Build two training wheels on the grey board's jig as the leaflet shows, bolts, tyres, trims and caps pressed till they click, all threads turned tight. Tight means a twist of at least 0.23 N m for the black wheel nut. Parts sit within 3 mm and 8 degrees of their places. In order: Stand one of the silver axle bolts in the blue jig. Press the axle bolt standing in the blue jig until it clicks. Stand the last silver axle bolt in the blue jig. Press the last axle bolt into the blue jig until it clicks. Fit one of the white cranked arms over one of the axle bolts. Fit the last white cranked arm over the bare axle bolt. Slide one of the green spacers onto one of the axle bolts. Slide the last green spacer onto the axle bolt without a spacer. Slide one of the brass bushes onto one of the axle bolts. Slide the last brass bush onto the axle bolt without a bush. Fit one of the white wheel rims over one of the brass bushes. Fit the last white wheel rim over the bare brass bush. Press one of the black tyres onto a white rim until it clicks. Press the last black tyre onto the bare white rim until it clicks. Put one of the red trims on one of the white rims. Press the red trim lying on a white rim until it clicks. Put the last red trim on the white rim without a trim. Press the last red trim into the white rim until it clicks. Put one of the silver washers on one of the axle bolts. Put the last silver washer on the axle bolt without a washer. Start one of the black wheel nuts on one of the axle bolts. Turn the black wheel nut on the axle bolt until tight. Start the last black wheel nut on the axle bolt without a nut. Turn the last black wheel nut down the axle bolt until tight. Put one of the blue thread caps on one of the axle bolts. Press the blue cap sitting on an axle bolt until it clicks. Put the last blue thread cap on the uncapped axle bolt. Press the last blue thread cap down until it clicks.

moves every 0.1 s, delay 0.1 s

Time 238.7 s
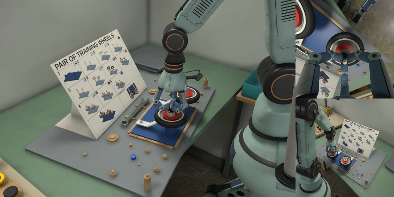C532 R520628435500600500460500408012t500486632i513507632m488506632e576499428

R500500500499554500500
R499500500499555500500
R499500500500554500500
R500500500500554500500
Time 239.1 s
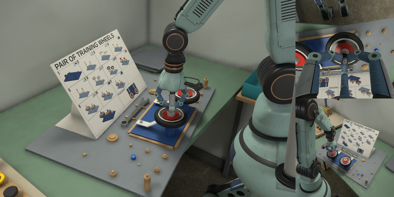C532 R520628435500600500406500466012t500486632i513507632m488506632e576499428

R500500500500554500500
R499500500500555500500
R499500500500555500500
R499500500500554500500
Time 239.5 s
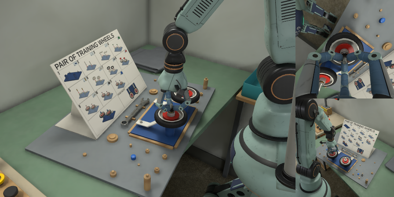C532 R520628435500600500410500545012t500486632i512507631m488506632e576499428

R499500500500553501500
R499500500500554501500
R499500500500555500500
R499500500500554500500
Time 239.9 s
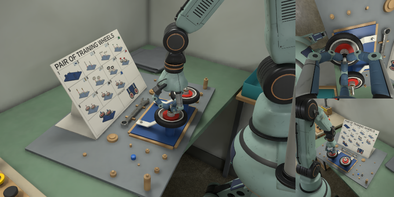C532 R520628435500600500471500596012t500486632i512507631m488506632e576499428

R499499500500553500500
R499499500500553501500
R499500500500555501500
R499500500500554500500
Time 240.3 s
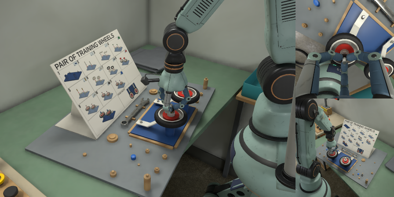C532 R520628435500600500548500588012t500486632i512507631m488506632e576499428

R499500500500554500500
R499500500500554500500
R499500500500550500500t500504497i494497496m506497496
R499500500500531500500t500501499i498499499m502499499
